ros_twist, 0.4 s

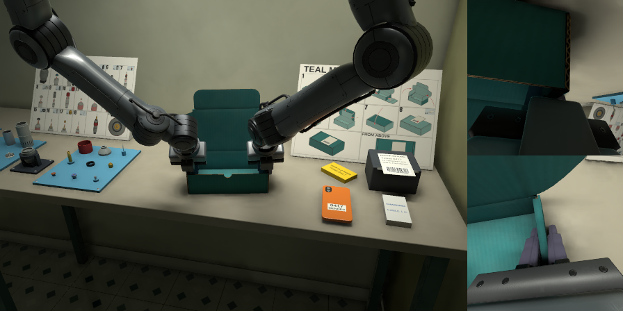R 266 -218 28, 52 -10 -85, -7 -99 7, 15. L 286 -7 31, 59 -3 -81, 8 100 1, 13. Base. Camera -628 -66 543, 89 -6 -46, -8 -100 -2

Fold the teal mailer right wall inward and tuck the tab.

right_twist: {linear: {x: 0.012, y: -0.003, z: -0.018}, angular: {x: -0.02, y: -0.23, z: 0.02}}
right_gripper: {position: 0.011}
left_twist: {linear: {x: 0.000, y: 0.000, z: 0.000}, angular: {x: 0.00, y: 0.00, z: 0.00}}
left_gripper: {position: 0.010}
cmd_vel: {linear: {x: 0.000, y: 0.000}, angular: {z: 0.000}}
